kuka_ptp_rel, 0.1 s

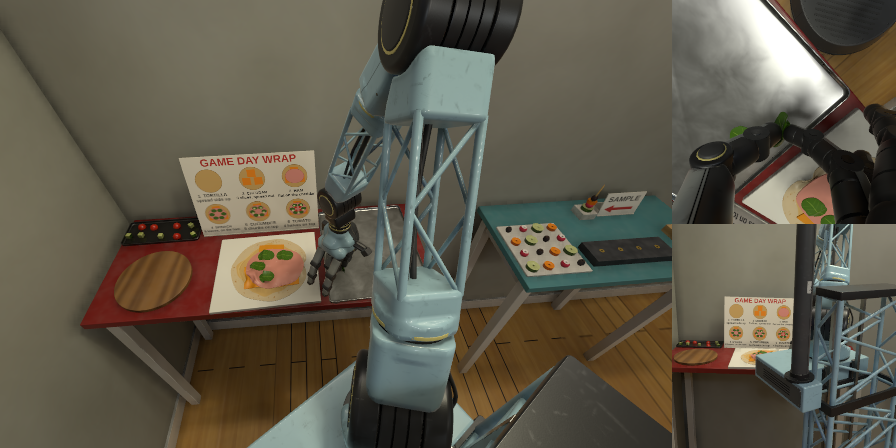R joints 46 26 22 135 -31 22 -98, 464 -212 70, 1 -4 -100, -17 98 -4, 0, tips 0 -15 175, 30 96 175, 0 9 176, -30 98 175. Torso joints 585. Base. Camera 4 154 839, 56 -43 -71, -60 -80 0

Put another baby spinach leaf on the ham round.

PTP_REL {A1 0.12, A2 -0.19, A3 0.20, A4 0.06, A5 0.20, A6 0.14, A7 -0.11}
SET_middle({middle_x 0.0, middle_y -1.0, middle_z -0.3})
SET_ring({ring_x 0.0, ring_y -2.0, ring_z 0.8})
